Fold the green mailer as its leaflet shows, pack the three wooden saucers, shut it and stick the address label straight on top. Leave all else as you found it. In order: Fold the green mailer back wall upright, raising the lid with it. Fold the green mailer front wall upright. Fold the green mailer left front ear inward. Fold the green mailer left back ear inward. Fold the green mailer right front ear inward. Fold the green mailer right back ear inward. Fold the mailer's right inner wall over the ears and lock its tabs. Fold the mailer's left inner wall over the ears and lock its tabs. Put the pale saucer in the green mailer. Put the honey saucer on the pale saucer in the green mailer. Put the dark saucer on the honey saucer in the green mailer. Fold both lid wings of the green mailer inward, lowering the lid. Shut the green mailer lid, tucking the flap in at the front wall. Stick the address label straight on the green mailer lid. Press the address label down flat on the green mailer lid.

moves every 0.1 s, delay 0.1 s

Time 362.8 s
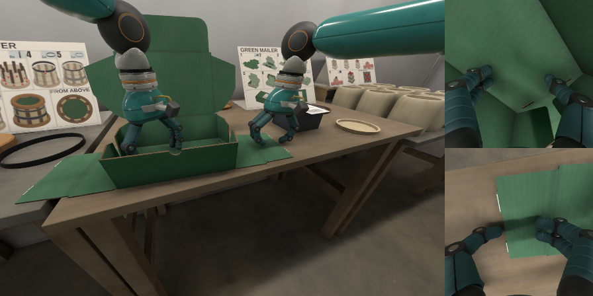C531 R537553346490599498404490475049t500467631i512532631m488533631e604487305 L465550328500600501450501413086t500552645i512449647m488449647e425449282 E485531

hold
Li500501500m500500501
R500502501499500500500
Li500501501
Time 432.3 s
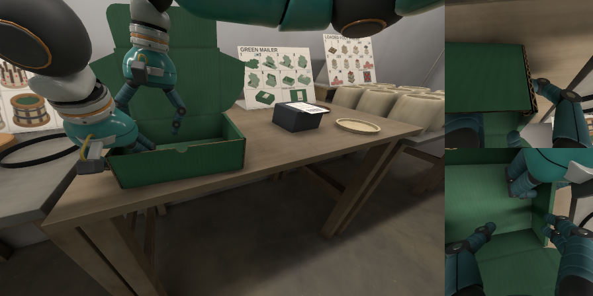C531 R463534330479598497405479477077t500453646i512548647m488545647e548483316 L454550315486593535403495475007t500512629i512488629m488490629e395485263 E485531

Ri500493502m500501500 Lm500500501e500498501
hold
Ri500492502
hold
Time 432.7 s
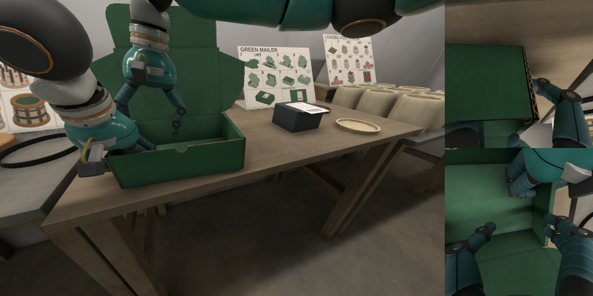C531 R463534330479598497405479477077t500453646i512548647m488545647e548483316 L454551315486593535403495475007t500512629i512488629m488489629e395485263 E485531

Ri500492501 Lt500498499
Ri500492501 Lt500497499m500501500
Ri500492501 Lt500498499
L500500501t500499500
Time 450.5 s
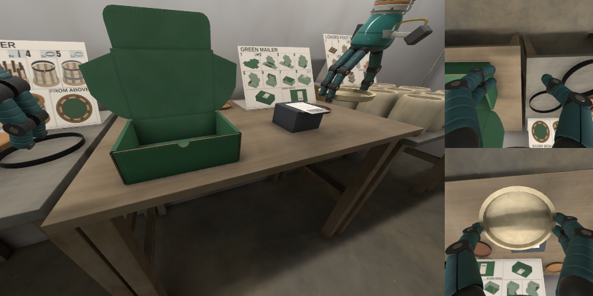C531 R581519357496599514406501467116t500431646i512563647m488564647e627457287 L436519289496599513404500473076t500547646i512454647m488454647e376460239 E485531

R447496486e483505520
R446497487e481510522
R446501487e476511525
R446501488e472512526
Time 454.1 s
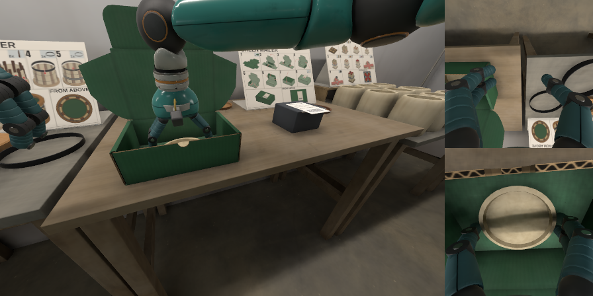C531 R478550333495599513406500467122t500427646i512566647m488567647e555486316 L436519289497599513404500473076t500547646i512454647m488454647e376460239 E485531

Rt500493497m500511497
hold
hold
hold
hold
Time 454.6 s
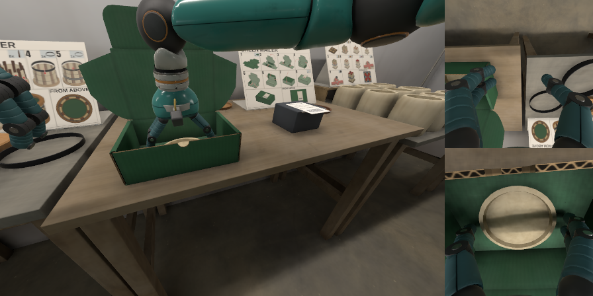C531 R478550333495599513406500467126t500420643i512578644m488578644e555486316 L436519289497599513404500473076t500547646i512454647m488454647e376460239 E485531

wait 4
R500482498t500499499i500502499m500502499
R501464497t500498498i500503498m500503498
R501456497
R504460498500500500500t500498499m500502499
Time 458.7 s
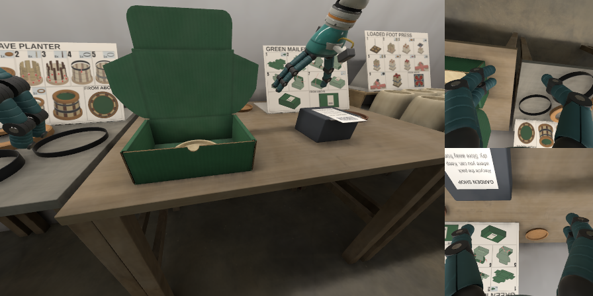C531 R562519375489591541404500473126t500417641i512581642m488582642e620463293 L436519289497599513404500473076t500547646i512454647m488454647e375460240 E485531

B514464562
B514464562
R500500500 B515465562
B514466560
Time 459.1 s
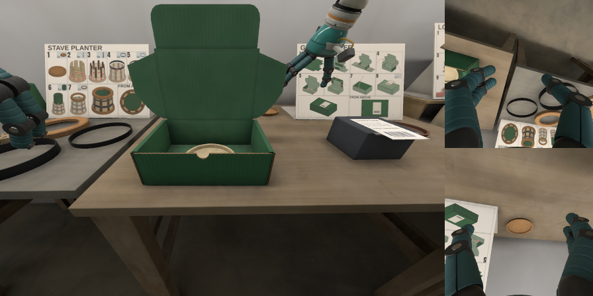C531 R562519375489591541404500473126t500417641i512581642m488582642e620463296 L436519289497599513404500473076t500547646i512454647m488454647e376460239 E485531

B513468557
B512471551
B510474544
B508478537
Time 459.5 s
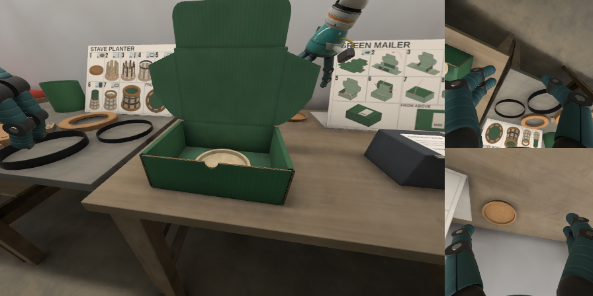C531 R562519376488591541404500473126t500417641i512581642m488582642e620463294 L436519289496599513404500473076t500547646i512454647m488454647e375460240 E485531

B506483529
B504489520
B502495510
hold
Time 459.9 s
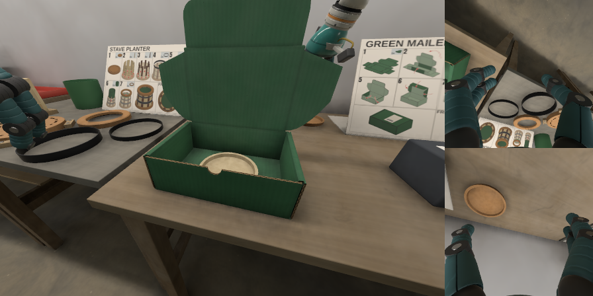C531 R562520376488591541404500473126t500417641i512581642m488582642e619463296 L436519289496599513404500473076t500547646i512454647m488454647e376460238 E485531

hold
hold
hold
hold
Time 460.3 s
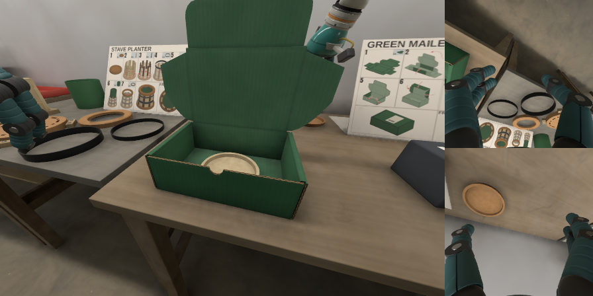C531 R562519376488590541404500473126t500417641i512581642m488582642e620463296 L436519289497599513404500473076t500547646i512454647m488454647e376460239 E485531

hold
R502501501i500501500
R512508508498500499500t500498499i500502499m500502499
R523516517495500499500t500496498i500504498m500504498
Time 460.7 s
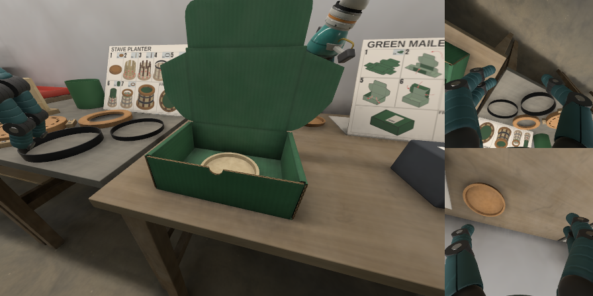C531 R563520376489591541404500473126t500417641i512582642m488582642e620463296 L436519289497599513404500473076t500547646i512454647m488454647e376460239 E485531

R529521522493500499500t500497498i500503498
R531522523492501498500t500497498i500503498m500503498
R530521522493501498500t500498498i500502498m500502498
R528519521494501499500
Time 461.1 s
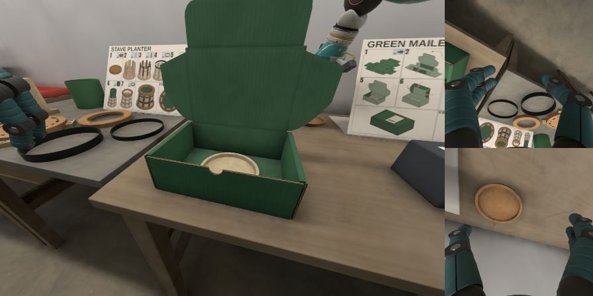C531 R575529385491595531403500474126t500414639i512585640m488585640e616467300 L436519289496599513404500473076t500547646i512454647m488454647e376460239 E485531

R525517518495500499500
R519513514497500499500
R510507507
R503502502500501499500
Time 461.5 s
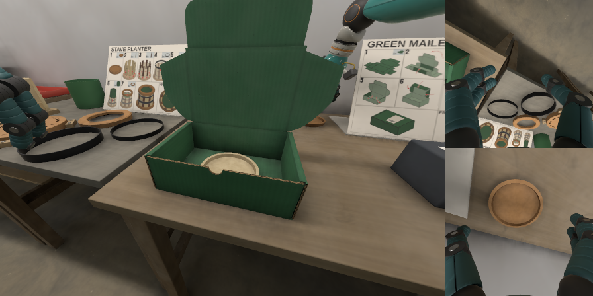C531 R584535392492596525403499474126t500412638i512586639m488586639e609472305 L436519289496599513404500473076t500547646i512454647m488454647e376460239 E485531

hold
hold
R501513501t500503502i500498502m500498502
R502526502i500499501m500498501
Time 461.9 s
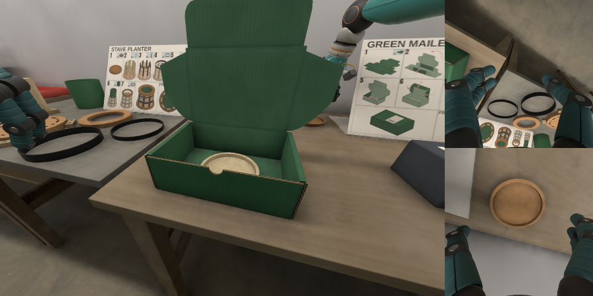C531 R585536392493596525403500475126t500412638i512586639m488586639e608472305 L436519289497599513404500473076t500547646i512454647m488454647e376460239 E485531

R501529502i500498502m500497502
R501523502i500498501
R500520501t500505502i500495502m500495502
R500516500t500504503i500495503m500496503
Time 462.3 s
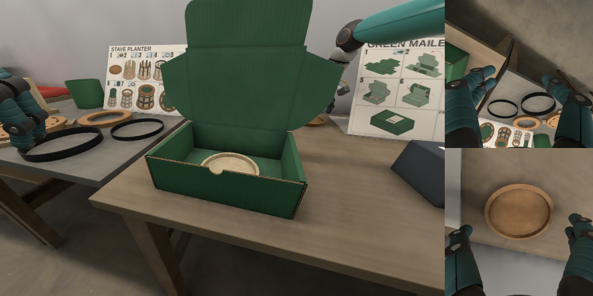C531 R586547393493597525403500475126t500415639i512584641m488584641e606478306 L436519289497599513404500473076t500547646i512454647m488454647e376460239 E485531

R499509500t500502501i500497501m500498501
R500503500t500505503i500495503m500496502
Rt500499500i500501500m500499500
Rt500503502i500498501m500497502
Rt500500501i500500501m500500501
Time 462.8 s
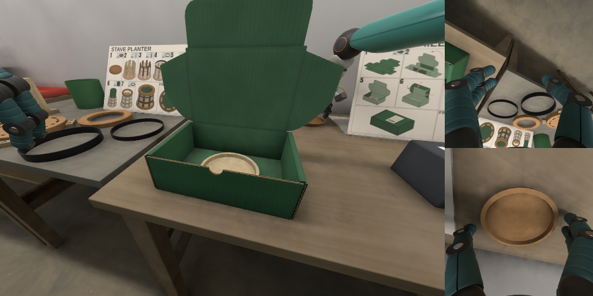C531 R586550393493597525403500475126t500420642i512580643m488579643e605480306 L436519289497599513404500473076t500547646i512454647m488454647e376460239 E485531

Rt500510503i500490503m500492503
Rt500511502i500490503m500489503
Rt500511501i500489502
Rt500505500i500489501m500488501
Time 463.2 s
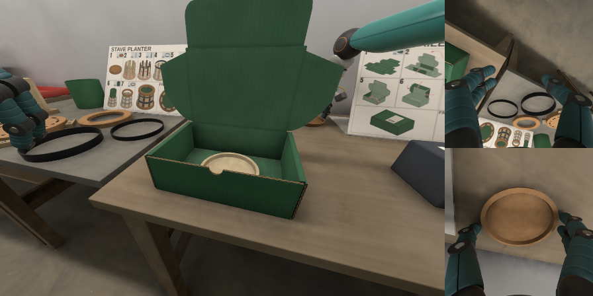C531 R586550393493597525403500475125t500429645i512571646m488571646e605480306 L436519289497599513404500473076t500547646i512454647m488454647e376460239 E485531

Ri500487500m500487500
Rt500500501i500495501m500499500
Rt500506503i500499501m500500501
Rt500514505i500498502m500498502
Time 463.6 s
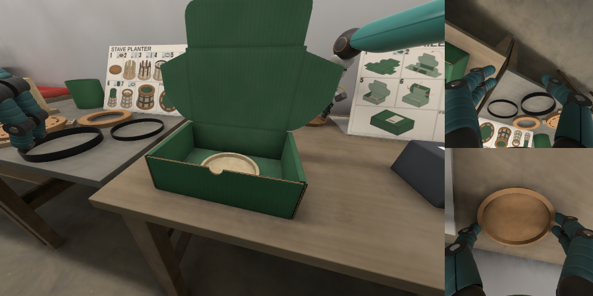C531 R586550393493597525403500475118t500428644i512563646m488564646e605480306 L436519289497599513404500473076t500547646i512454647m488454647e376460239 E485531

Rt500517504i500493502m500490503
Rt500514503i500491502
Rt500514502i500488502m500487502
hold
Ri500488502
R500499500
R500489499499500500500
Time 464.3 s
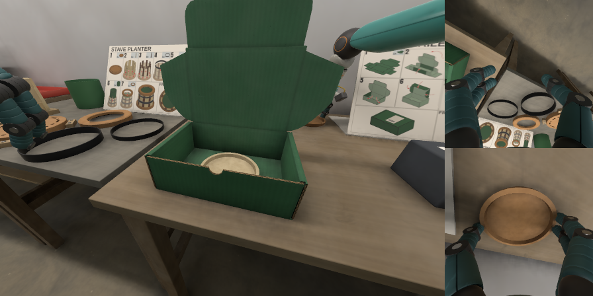C531 R586550393493596525403500475116t500432646i512565647m488565647e605480306 L436519289497599513404500473076t500547646i512454647m488454647e376460239 E485531

R500476497497500501500
R497464488494500504500i500488502m500491502e509479497
R495459477492501506500t500515502i500483502m500498500e516476493
R494459468491502506500e522476487
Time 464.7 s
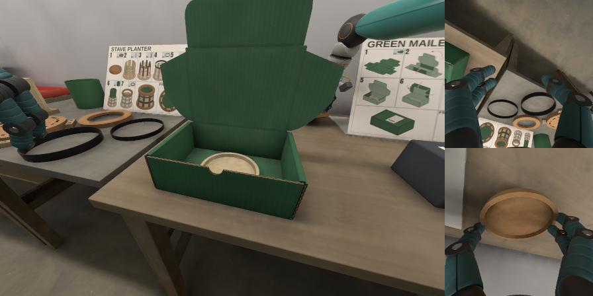C531 R585541391491597521403496475111t500434646i512566646m488558648e607475306 L436519289497599513404500473076t500547646i512454647m488454647e376460239 E485531

R492461463492502505500
R491464460493502503500i500481503m500497500
R491465459495502503500
R490467458495502503500
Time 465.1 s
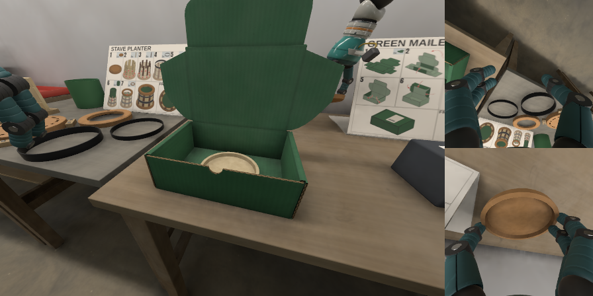C531 R583526378485598512403488478111t500435646i512567646m488558648e617465299 L436519289497599513404500473076t500547646i512454647m488454647e376459239 E485531

R489468459495502503500
R487468458495502502500
R487470458495503502500
R486471457496503502500
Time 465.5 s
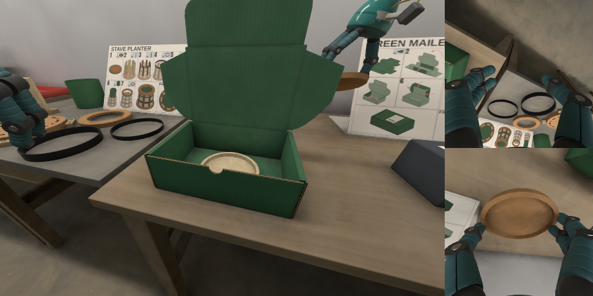C531 R577511358482598505403483483111t500435646i512567646m488558648e625456290 L436519289497599513404500473076t500547646i512454647m488454647e376459239 E485531

R484472457496503502500
R483472456496503501500
R481473456496503501500
R478476458497504501500
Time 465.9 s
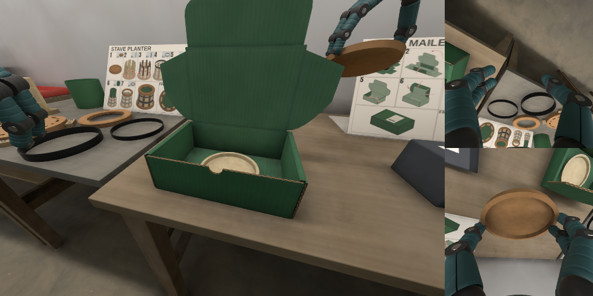C531 R571498339480598501403480489111t500435646i512567646m488558648e630448281 L436519289497599513404500473076t500547646i512454647m488454647e376459239 E485531

R476479458497504500500
R472481458497504499500
R469485460498505499500
R464493463499506499500t500513502i500480503e491499514
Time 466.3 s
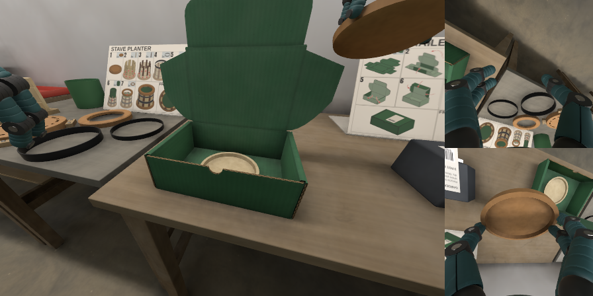C531 R561489321480598498402480495111t500435646i512567646m488558647e631444277 L436519289497599513404500473076t500547646i512454647m488454647e376460239 E485531

R460500468499506499500
R455509475500506498500
R454518483501507497500
R455525491502507497500
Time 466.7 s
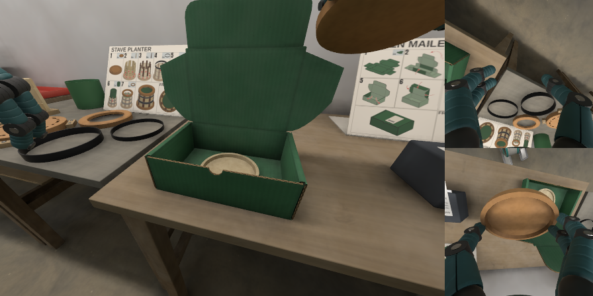C531 R547488308483598499402483503111t500435646i512566646m488558647e625446288 L436519289496599513404500473076t500547646i512454647m488454647e376460239 E485531

R456530498502507497500
R458534503503506496500
R461535507505506496500
R464537510506506496500
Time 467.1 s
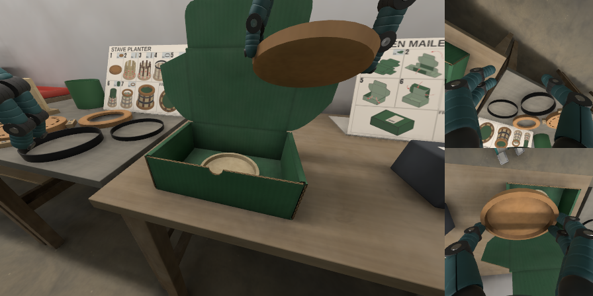C531 R528500304488599503401488512111t500434646i512566646m488558647e605456307 L436519289496599513404500473076t500547646i512454647m488454647e376460239 E485531

R466538511506505495500
R469537512507505495500e457518516
R473533512508505495500i500479503
R479526510509505494500
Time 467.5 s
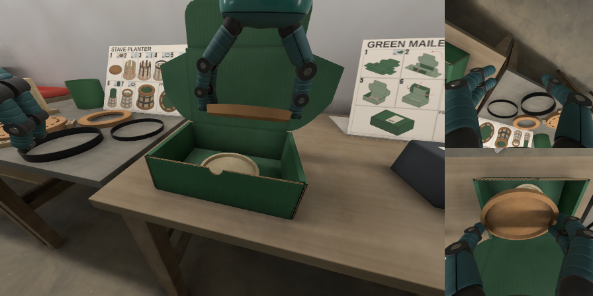C531 R513516308497599512402495519111t500434646i512566646m488558647e586465316 L436519289496599513404500473076t500547646i512454647m488454647e376460239 E485531

R486519508510505494500
R492510504507503496500
hold
R500500501
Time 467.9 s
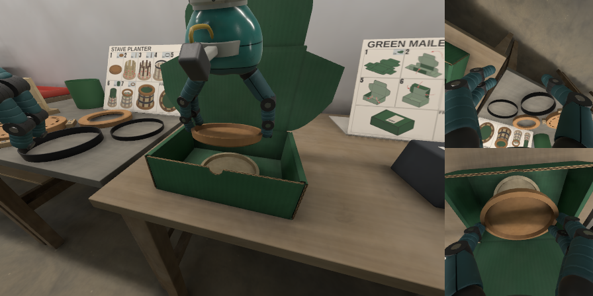C531 R505526312507597524403500526111t500434646i512566646m488558647e573469318 L436519289496599513404500473076t500547646i512454647m488454647e376460239 E485531

hold
R501502500
R502513500504500499500
R503525500509500497500
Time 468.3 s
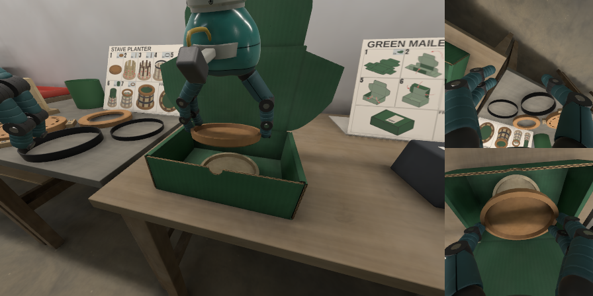C531 R504526312507597525403500526111t500434646i512566646m488558647e572469318 L436519289496599513404500473076t500547646i512454647m488454647e376460239 E485531

R503529499510500497500
R503528499509500498500
R502524500506500499500
R502519500503500499500
